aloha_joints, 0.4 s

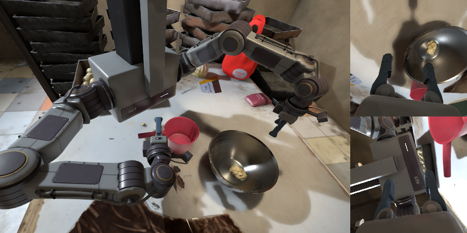R joints 107 50 68 113 7 -81 -19, 239 -84 234, -79 59 -16, 14 -8 -99, 60. L joints 138 1 -18 66 -34 -70 27, 490 268 225, 0 0 -100, 16 -99 0, 62. Torso joints 370. Base. Camera 491 -285 638, -47 51 -72, 67 74 9
[2.416, 0.012, -0.306, 1.160, -0.588, -1.224, 0.479, 0.86, 1.865, 0.872, 1.189, 1.969, 0.124, -1.415, -0.334, 0.84, 0.370, 0.000, 0.000, 0.000]

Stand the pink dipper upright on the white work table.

done
